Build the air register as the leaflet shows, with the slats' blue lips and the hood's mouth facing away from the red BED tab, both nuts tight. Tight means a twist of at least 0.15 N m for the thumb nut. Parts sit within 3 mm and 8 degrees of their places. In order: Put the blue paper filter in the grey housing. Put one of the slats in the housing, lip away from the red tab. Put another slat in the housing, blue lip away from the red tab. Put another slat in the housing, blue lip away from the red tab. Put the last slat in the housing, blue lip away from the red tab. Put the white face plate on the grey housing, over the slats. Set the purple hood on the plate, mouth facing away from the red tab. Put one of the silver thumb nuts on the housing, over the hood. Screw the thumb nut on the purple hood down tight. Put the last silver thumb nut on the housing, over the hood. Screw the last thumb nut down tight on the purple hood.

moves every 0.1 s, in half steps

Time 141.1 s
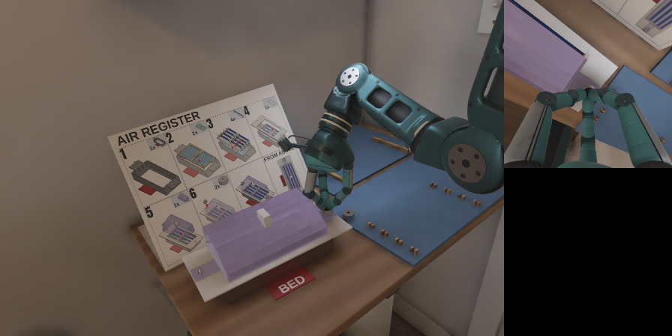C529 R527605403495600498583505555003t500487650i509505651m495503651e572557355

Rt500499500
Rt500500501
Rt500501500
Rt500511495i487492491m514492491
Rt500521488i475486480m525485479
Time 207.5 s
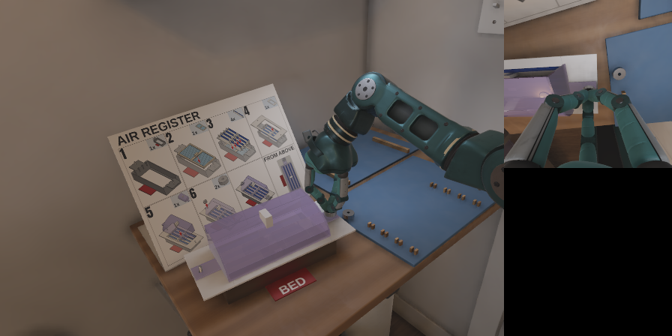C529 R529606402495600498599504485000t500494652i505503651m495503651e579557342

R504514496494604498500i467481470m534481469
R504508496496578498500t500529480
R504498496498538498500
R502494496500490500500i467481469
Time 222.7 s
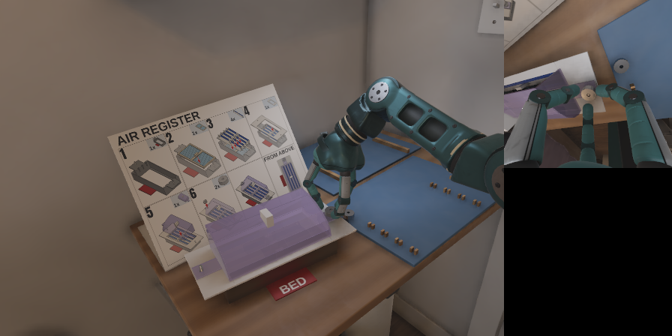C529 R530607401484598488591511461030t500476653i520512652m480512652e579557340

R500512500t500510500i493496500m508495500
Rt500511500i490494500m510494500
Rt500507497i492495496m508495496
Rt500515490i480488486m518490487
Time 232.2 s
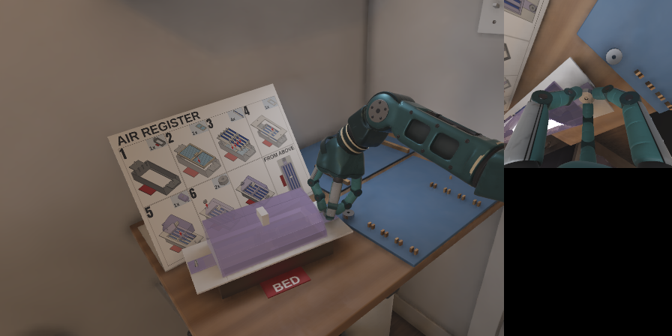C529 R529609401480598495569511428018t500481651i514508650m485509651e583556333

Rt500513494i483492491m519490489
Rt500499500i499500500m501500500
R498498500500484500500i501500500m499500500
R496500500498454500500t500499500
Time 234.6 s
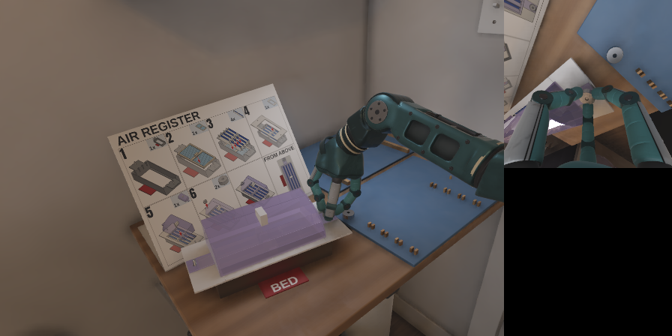C529 R529609401480598496568511427018t500482651i513508650m484509652e584556333

hold
Rt500524486i470484477m534482473
R500502500
Ri470484477m534482473
Ri470484477m534482473
Ri470484477m534482473
Ri470484477m534482473
Rt500518490i476488484m527485482
Rt500506497i491495496m510495495
Rt500499500i501500500m500500501
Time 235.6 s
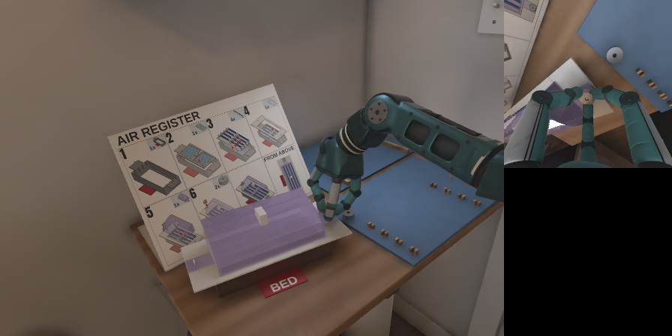C529 R529609401480598496568511427019t500481651i514508650m483510652e584556333

Rt500499500m499500500
R500502500498496500500t500499500i501501500
R498502498498470500500
R496500498500448500500t500501500i499499500m506497498
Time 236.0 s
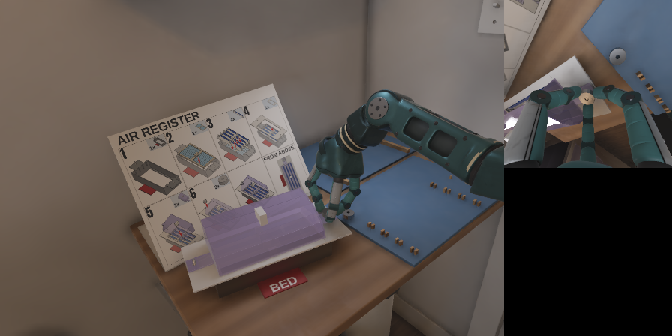C529 R528609401481598492578510438023t500479651i515509651m482510652e583556334

R496500500502460500500t500510496i489493494m515491492
Rt500517492i479488487m523487486
Rt500518491i477486485m524486485
hold
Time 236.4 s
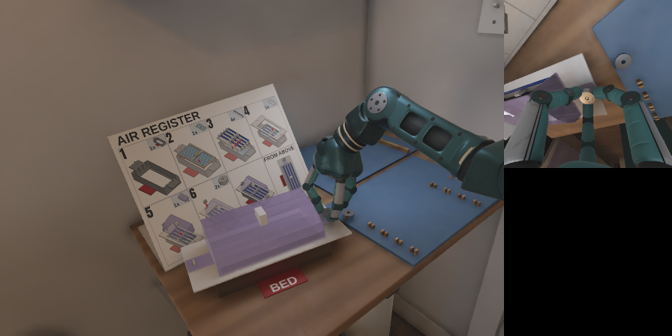C529 R528609401482598491585511448020t500481651i515509650m485509651e581557337

Rm522487486
Ri477486485
Ri477486485
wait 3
R500500500498510502500
R500500500498520502500i477486485m522488486
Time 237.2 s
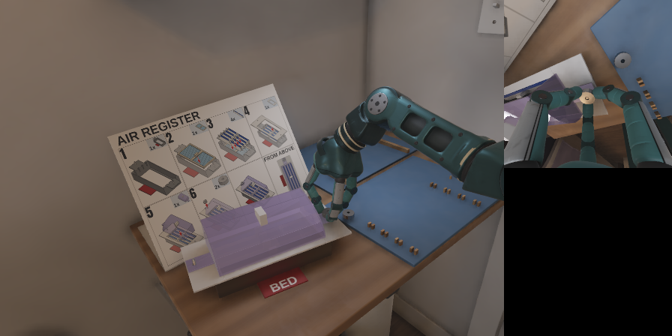C529 R528609401481598491582511443019t500481651i515509650m485509651e581557336

R500500498500526500500i478485485m522488486
R500500498500526500500t500520489i475484482m525486483
R500498498500526500500t500523487i472482478m528485480
R500498500500526500500t500525485i469481476m531483477
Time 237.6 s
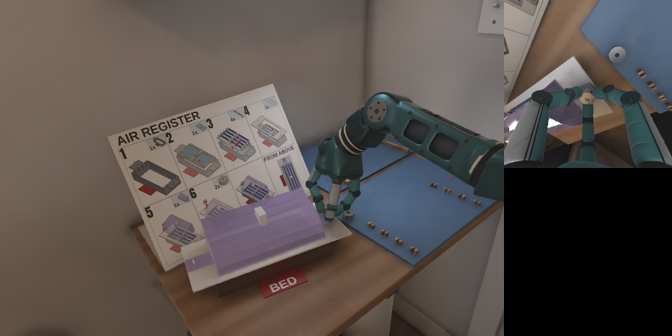C529 R528609400480598495570510429019t500482651i514508650m485509651e583556333

Ri469480475
R498498500500506502500i470481476m532482476
Ri472482477m533482475
Ri472482477m533482475
Ri472482477m533482475
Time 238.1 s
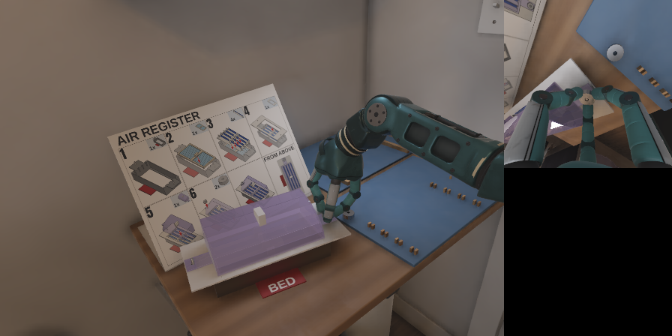C529 R528609400479598496566511426018t500482650i513508650m484509652e584556332

Ri472482477m533482475
Ri472482477m533482475
Ri472482477m533482475
Ri472482477m533482475
Ri472482477m533482475
Ri472482477m533482475
Ri472482477m533482475
R502496500i472482477m533482475
Ri472482477m533482475
Ri472482477m533482475
Ri472482477m533482475
Rt500513494i484490490m519490490
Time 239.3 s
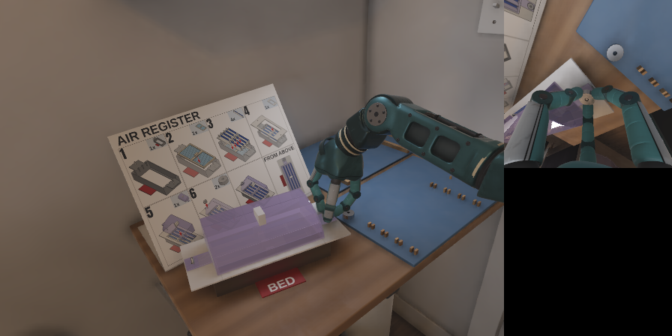C529 R528609400479598496566511426018t500482650i513507650m484509652e584556332

Rt500501500i499500500m501500500
R500496500500482500500t500499500i501500500m499500500
R496494498500448500500t500499500
R496492498500442500500t500507497i491495496m514492493
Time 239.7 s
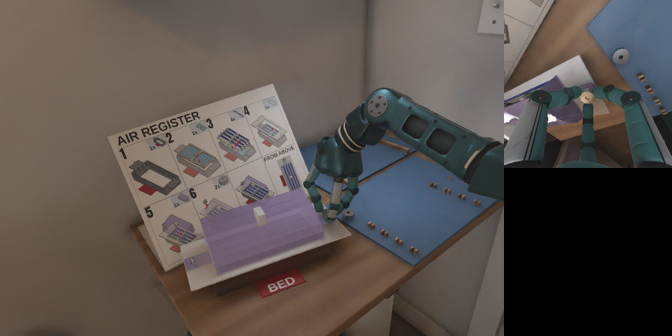C529 R528608400481598491582511443023t500480651i516509651m482510652e582556335

R498494498500468500500t500515493i481489489m523487487
R498498500t500518492i476486485m526485484
Rt500514493i477487485m521488486
Ri478487486
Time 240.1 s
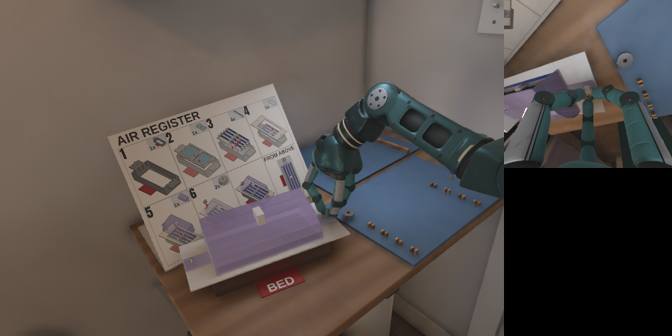C529 R528607400482598490586511450012t500486649i514508651m488507650e581557337

Rt500512493i478487485m520488486
Rt500513493i477487485m521488486
Rt500514492i476486483m522487484
Rt500515492i475486483m523487484
Rt500515491i474485482m524486483
R500506498t500516491i473485481m524486482
R500510498t500517490i473484480m525485481
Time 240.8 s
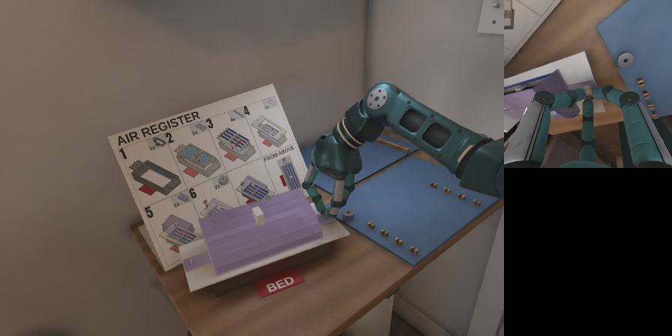C529 R527607400481598490586511450012t500486649i514508651m489507650e581557337

R502512498500506498500t500518489i472484479m526485480
R502512498500516498500i471483478m527485479
R502512498500524498500t500519488i471483477m527484478
R502512498498526498500t500520487i470483476m528484477
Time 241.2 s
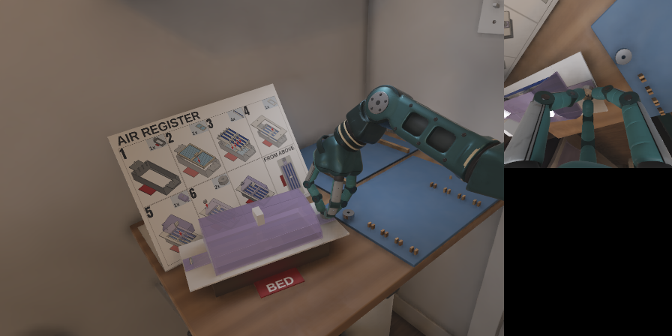C529 R527607400480598492579512440012t500486649i513508650m489506650e582556335

R502512500498528498500
R502512500500528498500
R502512500500522498500
hold
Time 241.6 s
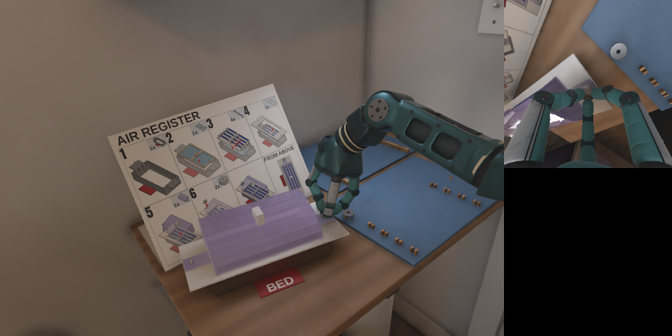C529 R527607400479598495569512429012t500486649i513508650m489506650e584556333

R502512500498506498500
hold
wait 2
Rt500518489i472484480m526485480
Rt500508496i485491491m513492491
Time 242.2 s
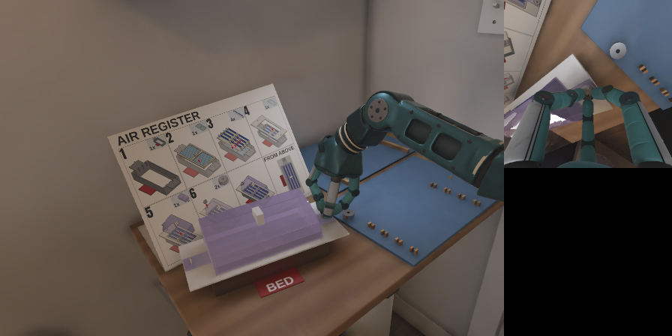C529 R527607400478598495568512428012t500486649i513508650m489506650e584556333

Rt500496502i501500500m497502501
Rt500491503i507504502m491505502
Rt500490504i507504502m489506503
Rt500488504i507504502m489506503
R500508502500484498500t500487505i503502501m496503502
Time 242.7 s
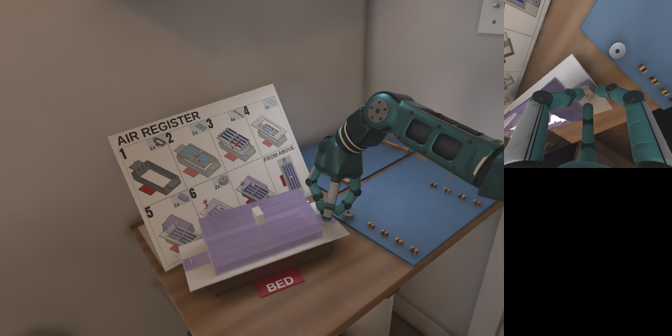C529 R528607400478598496568512428025t500484649i520512652m480512652e584556332

R496504504500452496500t500486505i500500501m500500501
R494502506498448498500t500492504i495497500m505497500
R494502506498472500500t500498501i490494500m510494500
R498500502500492500500t500506498i495497498m505497498
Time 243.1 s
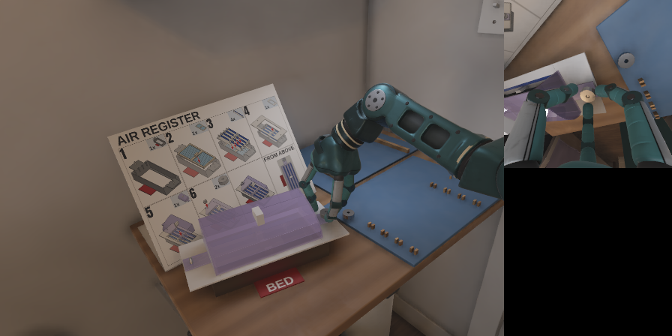C529 R527608400482598490585511449031t500473653i519511653m481511653e581557337

Rt500516494i485492491m515491491
Rt500524488i474485481m526485481
Rt500527485i467481474m531482475
Rt500517491i472484480m523487483
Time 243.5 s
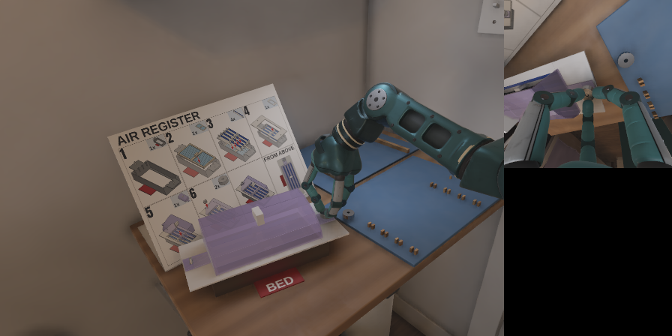C529 R527608400482598490586511450012t500486649i514508651m489506649e581557337

Rt500515492i475486482m521488485
Rt500518490i472484479m524486482
Rt500519489i471483477m525486480
Rt500520488i470483476m526485479
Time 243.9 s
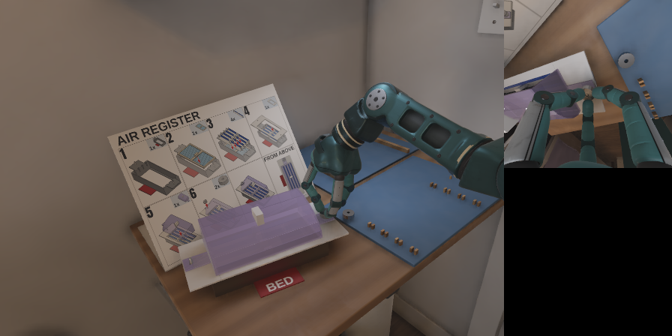C529 R527607400482598490586511450012t500486649i514508651m489506649e581557337

hold
hold
hold
R498504500
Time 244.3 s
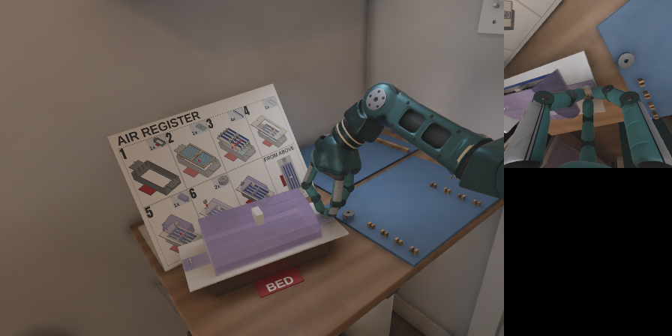C529 R527607400481598490586511450012t500486649i514508651m489506649e581557337

R498510500
R498512500500506500500
R498512500498516498500
R498512500498524498500
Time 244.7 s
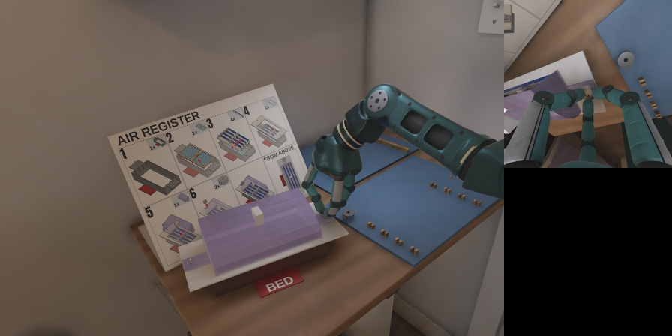C529 R527608400480598491583512446012t500485649i514508651m489506649e581557337

R498512500500528498500
R498512500500528498500
R498512502498528498500
R500512502498524498500
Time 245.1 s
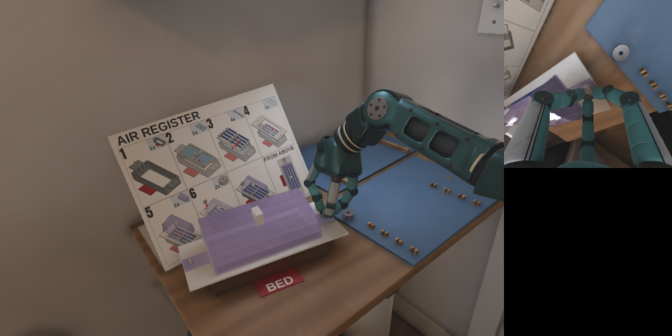C529 R527608400479598494573512433012t500485649i514508651m490506649e584556334

hold
hold
hold
hold
hold
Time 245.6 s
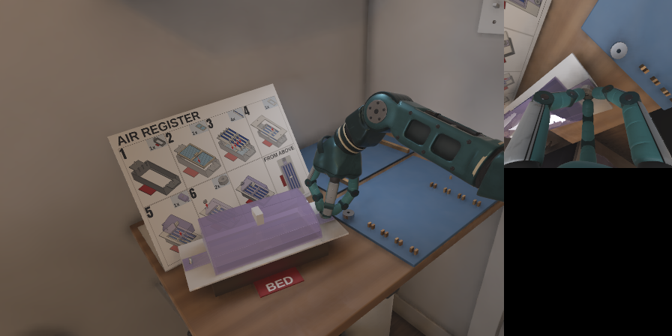C529 R527608400479598496568512428012t500485649i514508650m490506649e584556333

Rt500518489i473484479m523487481
Rt500508496i485491490m511494492
Rt500496502i500500499m496502501
Rt500491504i506504502m490506504
Rt500490504i507504502m488507504
Rt500488505i506503502m488507504
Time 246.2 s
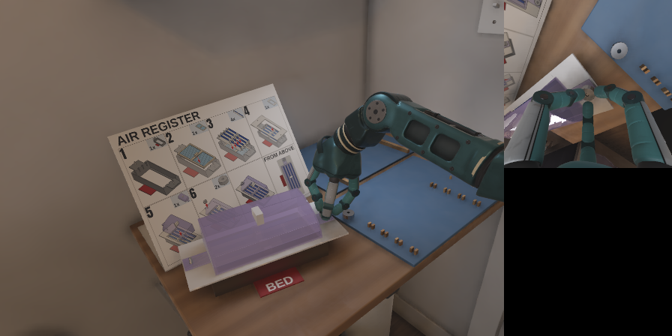C529 R527608400479598496568512427021t500485648i519511652m483510652e584556333

Rt500486506i503501501m496502501
Rt500485506i500500501m501500500
R500510504t500483507
Rt500482507i499499500
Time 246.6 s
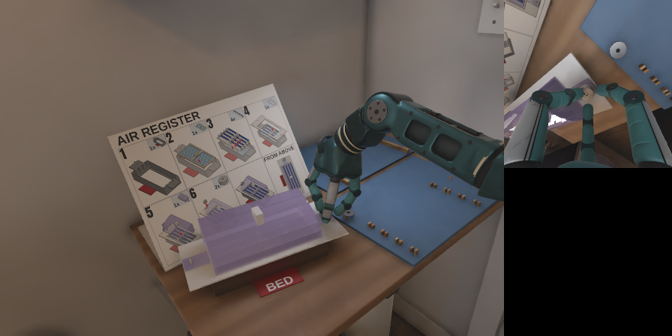C529 R527607400479598496568512427027t500483650i521512653m479512653e584556333

Rt500481507
Rt500481506
Rt500480506
Rt500480506
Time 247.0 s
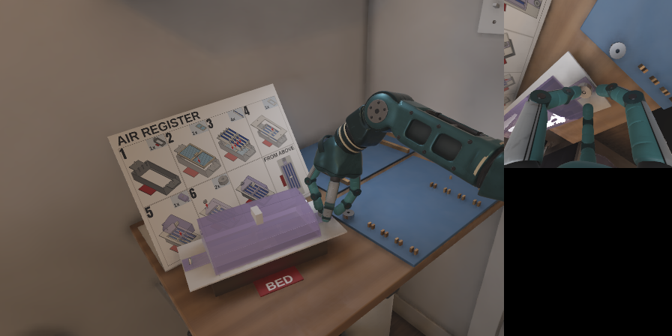C529 R527607400479598496568512427029t500479651i520512653m480512652e584556333

R498506502
R500486500500500500500t500482506
R504464502500498500500t500491501i502501500m497502500
R512446507502492496500t500508497
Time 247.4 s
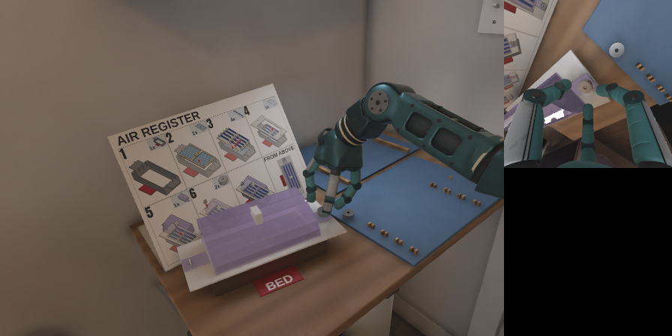C529 R528602400479598496569512428042t500461656i521512653m479512652e584556332

R523450517505482488500t500512496i502501500
R540480536509462478500t500511497
R552514549511448475500
R548542546507448478500
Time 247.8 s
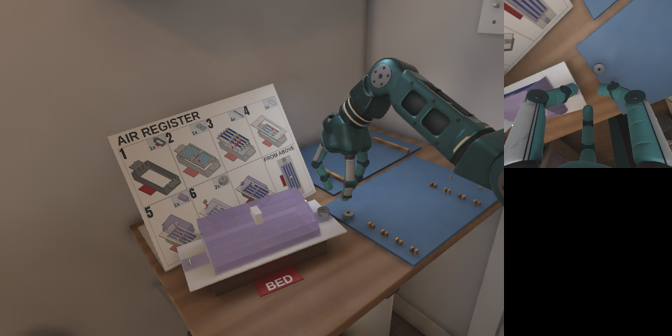C529 R536599407493600499585506448036t500473653i522513653m477513652e579557339

R538554536505460484500
R521550519502478492500
R508536504502492498500
R502518498
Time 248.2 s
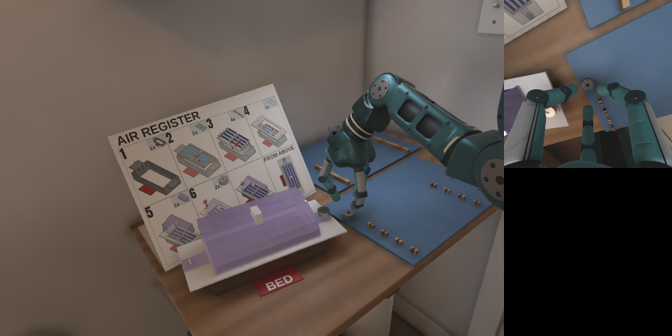C529 R541610412500600500594500466036t500473653i522513653m477513652e577557343

hold
hold
hold
hold
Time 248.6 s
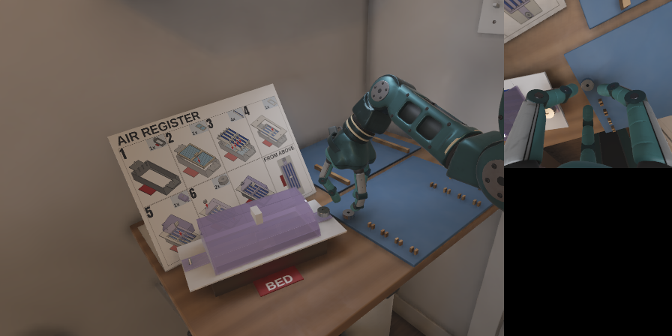C529 R541610412500600500594500465036t500473653i522513653m477513652e578557342

R500500500
hold
hold
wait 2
R500502502
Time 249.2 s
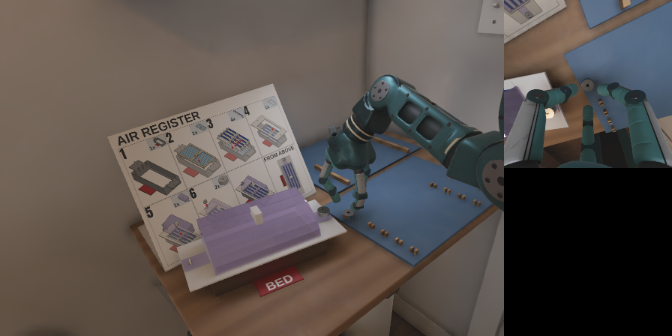C529 R541610412500600500594500465036t500473653i522513653m477513652e578557342

hold
hold
R498514500
R496528502
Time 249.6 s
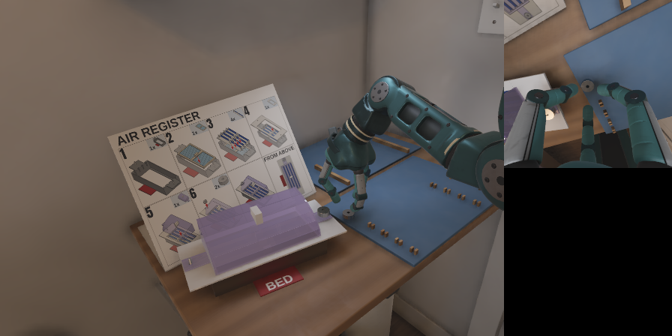C529 R541611412500600500594500465036t500473653i522513653m477513652e578557343

R498534502
R500534502
R500528500
R500520500t500504500i497498500m502499500
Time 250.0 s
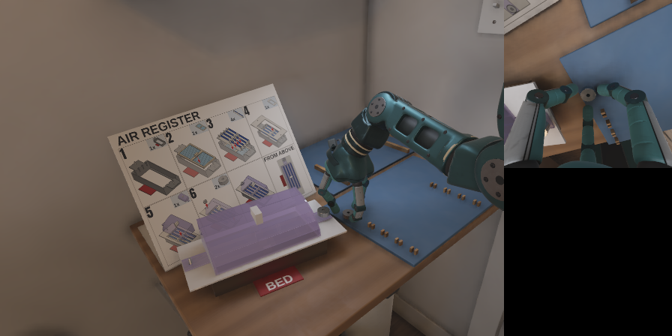C529 R541618412500600500594500465036t500473653i522513653m477513652e577557343

R500512500t500506500i495497500m504497500
R500506500t500506500
Rt500506500i495497500m504497500
Rt500506500i495497500m504497500
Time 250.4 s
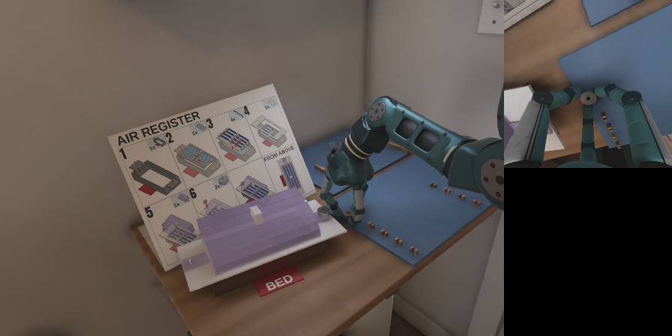C529 R541620412500600500594500465027t500479653i518511653m480511653e577557343

Rt500506500i495497500m504497500
Rt500501499i498499499m502499500
Rt500506497i492496496m507496497
Rt500511494i486492492m513493493
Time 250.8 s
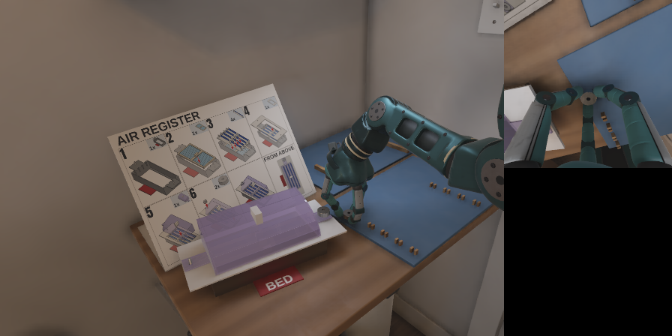C529 R541620412500600500594500465021t500482653i516509653m482510653e577557343

Rt500515493i482490490m517490490
Rt500513493
R500498500t500513494
R500484502
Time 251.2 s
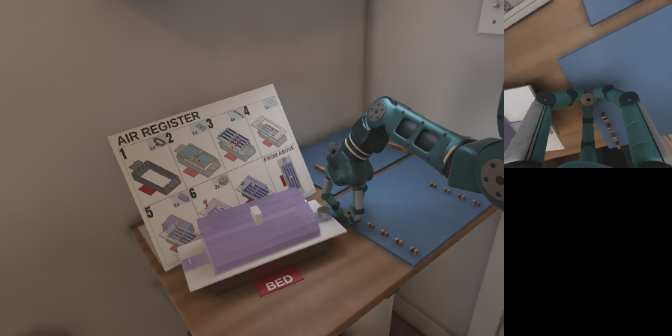C529 R541620412500600500594500465019t500484652i515509652m483510652e577557343

R498464502
R486438503500494500500
R470416503500488498500
R442406501500478498500
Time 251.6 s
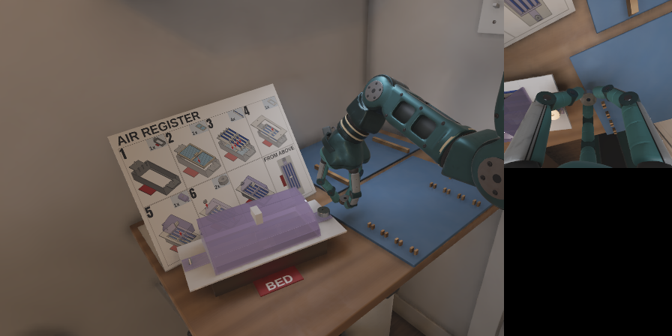C529 R538607413500600501595500470019t500484652i515509652m483510652e577557345

R418408492500470500500
R397426481498466502500
R383446468498462502500
R378464456498462504500
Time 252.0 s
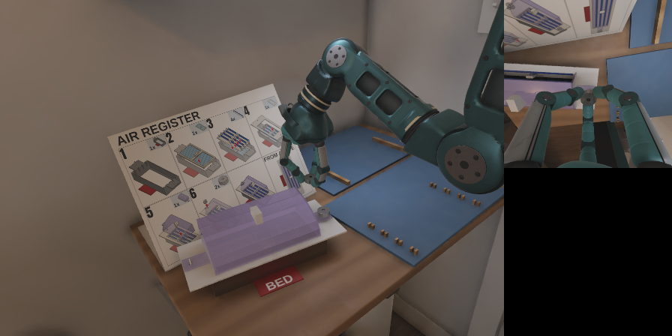C529 R517591409500600501600500494019t500484652i515509652m483510652e569556356

R376476450496464504500
R379486444496468504500
R379492440498470504500
R379496436498472504500
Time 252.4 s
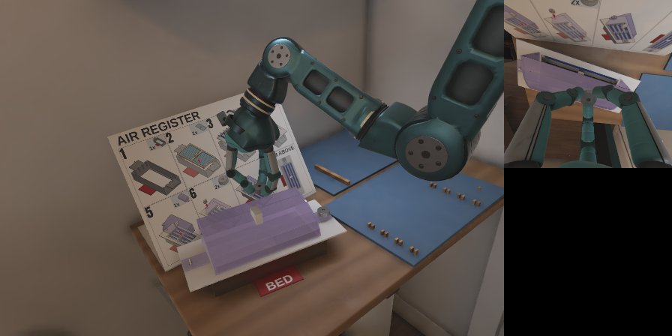C529 R490587397498600499598502519019t500484652i515509652m483510652e556553362

R379500434498474504500
R383508430500476502500
R391520431502480502500
R415540442504486500500
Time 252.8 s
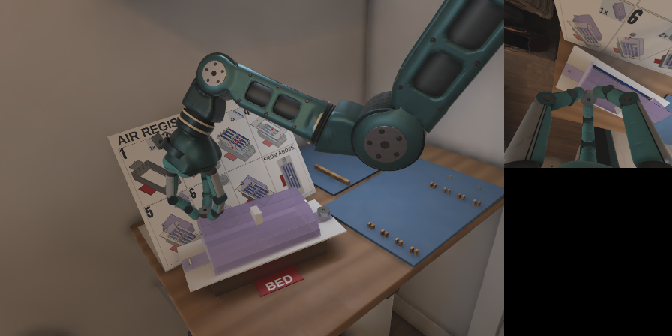C529 R465589382498600499593502537019t500484652i515509652m483510652e540548363

R444558457502492498500
R473558479500496498500
R494546496
R502526502
